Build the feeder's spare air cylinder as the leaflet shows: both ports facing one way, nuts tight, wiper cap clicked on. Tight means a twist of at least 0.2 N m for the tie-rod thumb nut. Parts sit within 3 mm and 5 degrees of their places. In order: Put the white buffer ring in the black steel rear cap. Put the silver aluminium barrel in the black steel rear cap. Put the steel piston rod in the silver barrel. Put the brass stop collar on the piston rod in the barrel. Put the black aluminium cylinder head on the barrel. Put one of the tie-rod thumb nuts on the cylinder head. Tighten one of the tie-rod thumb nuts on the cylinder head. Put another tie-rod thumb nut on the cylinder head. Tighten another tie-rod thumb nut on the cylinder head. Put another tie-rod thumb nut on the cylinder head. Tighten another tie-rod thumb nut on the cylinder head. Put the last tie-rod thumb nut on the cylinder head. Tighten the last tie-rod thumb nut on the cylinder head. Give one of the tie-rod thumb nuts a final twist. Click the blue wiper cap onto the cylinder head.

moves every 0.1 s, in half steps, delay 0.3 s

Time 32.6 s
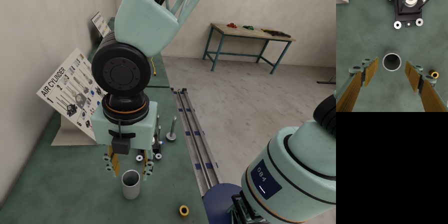C540 R487617312501600500600499494075e549434322

R500520500499500503500
R500508500
hold
hold
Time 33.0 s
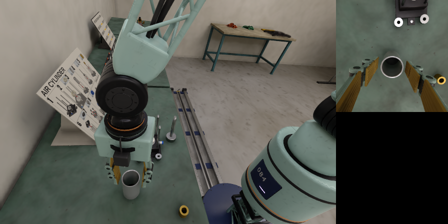C540 R487627312501600500600499494075e543439321

R500500500500500500471
R500500500
hold
hold
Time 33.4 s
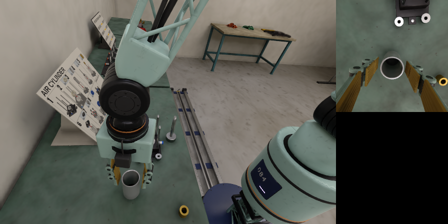C540 R487627312500600500600500494075e543439321

hold
hold
hold
hold
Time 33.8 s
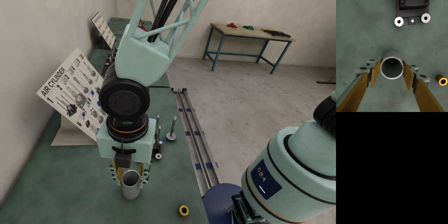C540 R487627312500600500600500494055e543439321

R500486500
R501468502
R502440505500498500500
R502418510500496500500
R505406520502494499500
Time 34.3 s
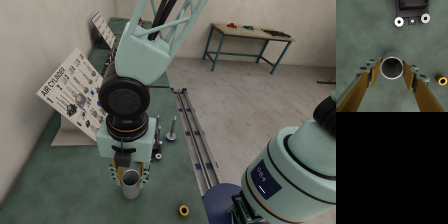C540 R487624312500600500600500494055e545437321

R506404532501492497500
R510410546501492497500
R513416558499492498500
R514424566500492500500
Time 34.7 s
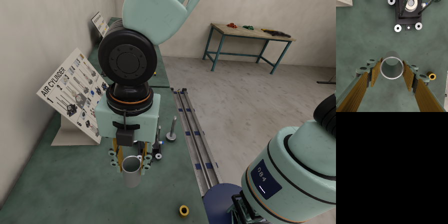C540 R488605316499600500600501499055e560427326

R515430577501492497500
R517438582503492497500
R518448588504492498500
R521460594504492498500
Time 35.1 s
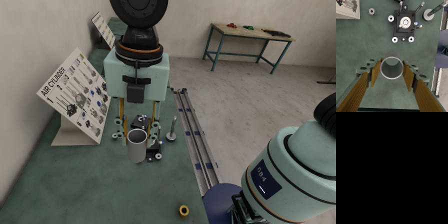C540 R491588330499600498600501505055e573418334

R520470597504492498500
R518490593504494498500
R517508582504494498500
R512522556
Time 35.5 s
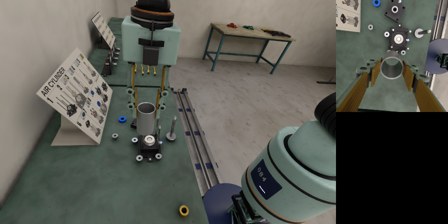C540 R495579350499600498599501512055e582414343

R506526528504498498500
R501520508
hold
hold
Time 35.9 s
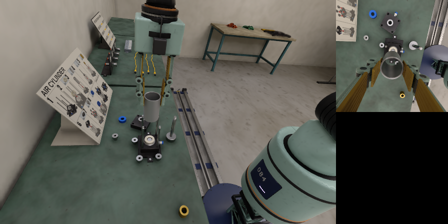C540 R498582362499600498599501515055e581415349

hold
R500516500
R500534500
R498560501
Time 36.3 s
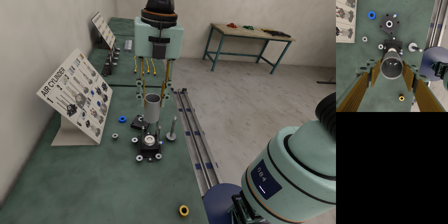C540 R498583362500600499599500515055e580415348

R500578500
R500590500501498502500
R500588500
R500578500501500502500
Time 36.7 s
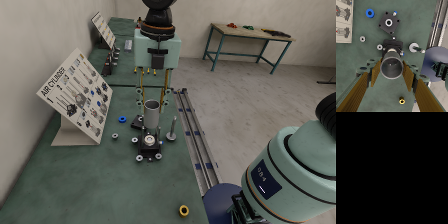C540 R497595362500600499599500515055e571420350

R502570499
R502548499
R500528500
R500516500
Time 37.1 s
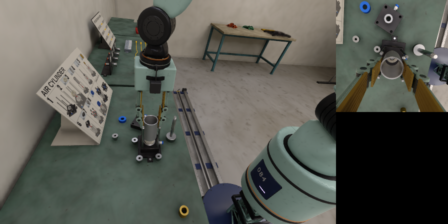C540 R498613362500600499599500515055e558428352

R502514499
hold
R500502500
hold
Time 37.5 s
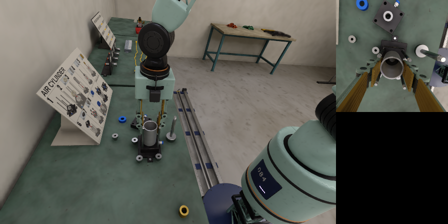C540 R498618362500600500599500515055e554430353

hold
R500502500501500502512
hold
R500502500500500500500
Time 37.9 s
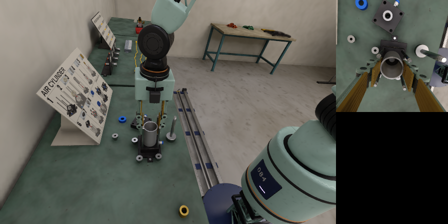C540 R498618362500600500599500515055e554431353

hold
hold
hold
hold
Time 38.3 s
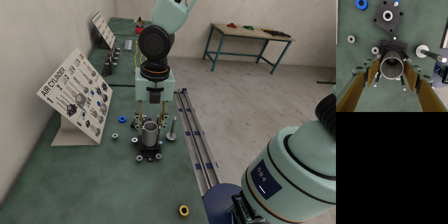C540 R498618362500600500599500515067e554431353

hold
R500484500
R500466500
R500436500
R501418502
R515418509
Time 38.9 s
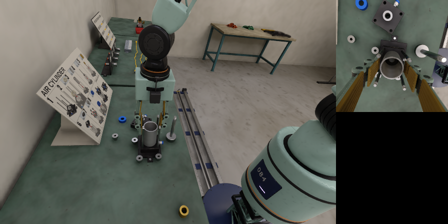C540 R498616362500600500599500515067e557429352

R532434518499500498468
R559456533
R581474547
R589496552
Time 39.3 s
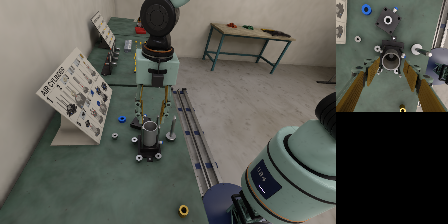C540 R500600363499600500599501515067e571420351

R583510548
R559520533
R532524516
R511518506503500497500
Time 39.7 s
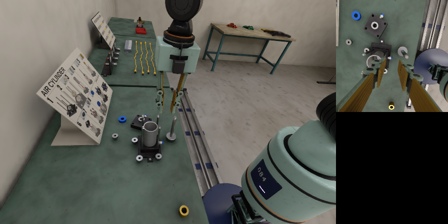C540 R516596373499600499599502515035e583415356

hold
R500500500
hold
hold
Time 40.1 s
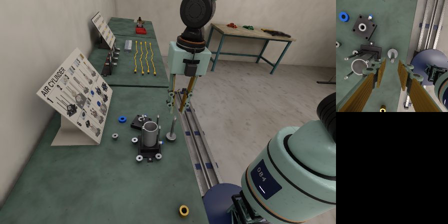C540 R523600376499600499599501515035e583415358

hold
R500510500
R500524500
R500540500
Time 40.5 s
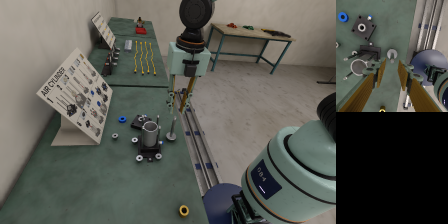C540 R522600376500600500599500515035e582415357

R500550500
R502552499
R502546499
R503534501
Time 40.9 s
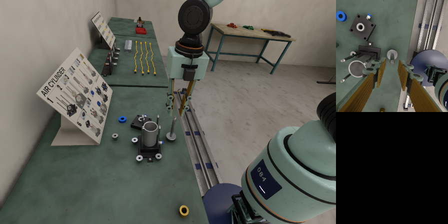C540 R522606376500600500599500515035e575419360

R498522501
R500510500
hold
hold
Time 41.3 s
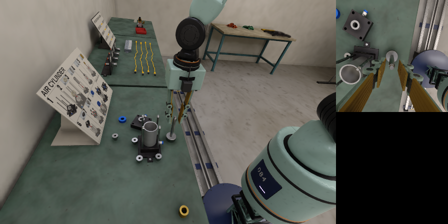C540 R523615376500600500599500515035e568423362

R500498500500500500465
R500500500
hold
hold
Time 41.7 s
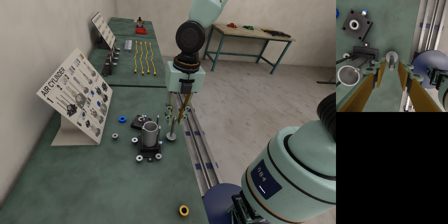C540 R523616376500600500599500515035e568423362

hold
hold
hold
hold
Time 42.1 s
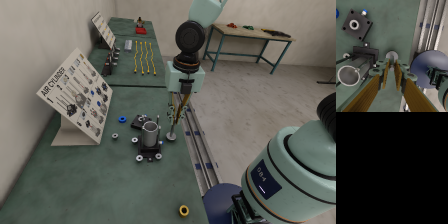C540 R522616376500600500599500515015e568423362

R500486500
R500468500
R500436500
R497414499
R497396497
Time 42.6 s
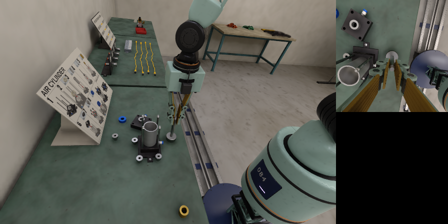C540 R523614376500600500599500515015e571422361

R491394495
R486394493
R481396491
R471400485
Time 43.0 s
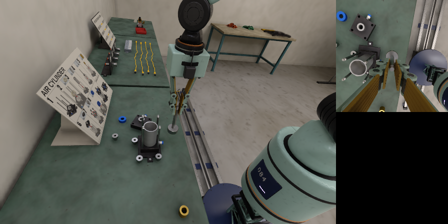C540 R522596376500600500599500515015e588413355

R461406478
R447428469
R433456462
R425496459
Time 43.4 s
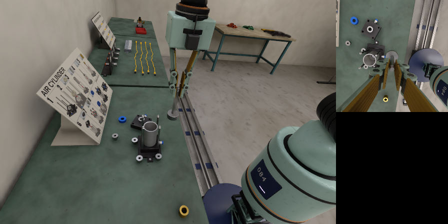C540 R517574373501600500599499515015e600408350

R430524461
R448534473
R471528485
hold
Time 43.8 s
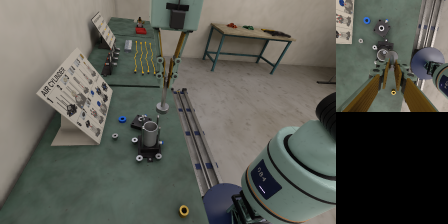C540 R503567365502600501599498515015e591411347

R499502498
hold
R500498500
R500500500
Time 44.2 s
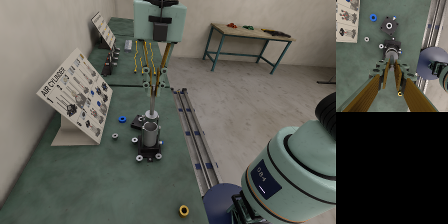C540 R498572362500600500599500515015e587412347

R500510500
R500524500
R500536500
R500542500
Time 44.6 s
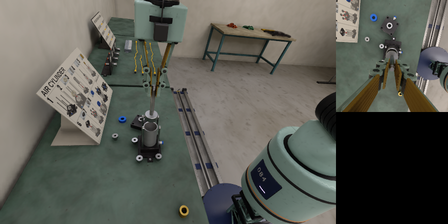C540 R498573362500600500599500515015e586412347

R500534500
R503520501
R500516500
R500522500
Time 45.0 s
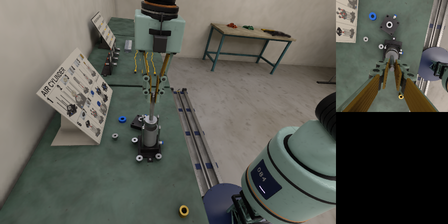C540 R498581362500600500599500515015e581415348

R500534500
R500544500
R500550500
R500550500
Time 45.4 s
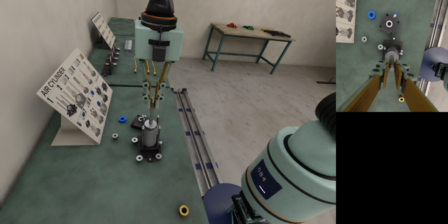C540 R498587362500600500599500515015e577417349

R500542500
R500536500
R500524500
R500514500
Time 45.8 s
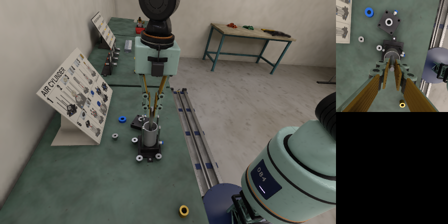C540 R498598362500600500599500515015e569421350

R502504499
hold
hold
hold
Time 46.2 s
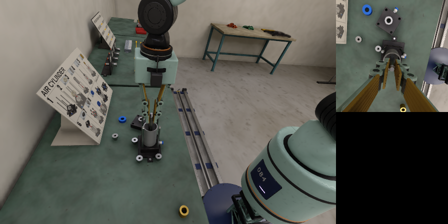C540 R497603362500600500599500515015e566423351

R500502500500500500512
hold
hold
hold
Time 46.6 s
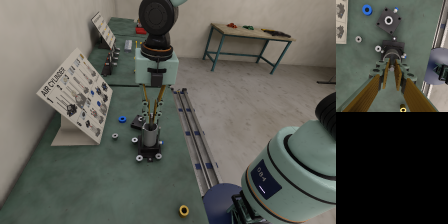C540 R498603362500600500599500515015e566423351

hold
hold
R500484500
R500466500
R503442497
